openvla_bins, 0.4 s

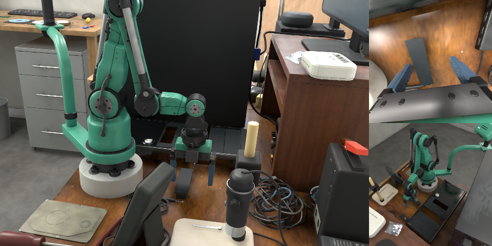R 17 125 819, -4 91 42, 99 9 -11, 74. Camera 481, 4 -91 -42

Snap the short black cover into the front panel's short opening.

128 128 128 128 128 128 115
